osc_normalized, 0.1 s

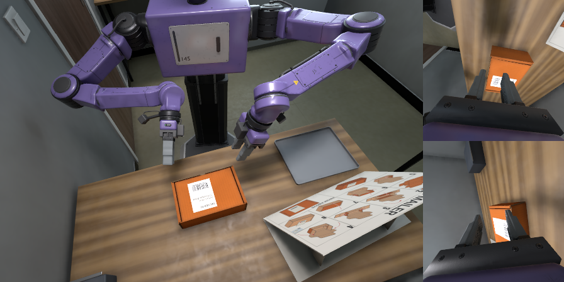R 494 -118 993, 84 -7 -54, -54 -12 -83, 50. L 487 104 1012, 10 -33 -94, 97 23 2, 34. Base. Camera 839 37 1579, -57 -2 -82, 3 100 -5

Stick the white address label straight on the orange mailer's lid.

done
